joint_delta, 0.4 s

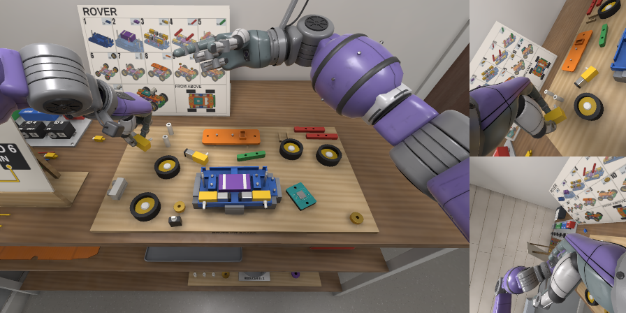R joints 97 20 -55 62 141 -72 36, 542 64 1093, -72 67 20, 58 73 -35, 52, tips 15 1 124, 15 92 125, 7 44 75, -10 41 66. L joints 141 57 -123 117 58 -52 42, 532 222 901, 5 25 -97, -89 44 7, 5, tips 15 -31 124, 16 -59 125, 7 -44 64, -10 -42 56. Torso joints 379. Base. Head 0 50. Camera 179 0 1254, 64 0 -77, 0 -100 0

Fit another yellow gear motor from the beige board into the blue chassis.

R500500500500500500500499t500500500i500499500m500500500r500500499 L528509516537513501333495t503473489i505525488m500500499r500500500 B500500500
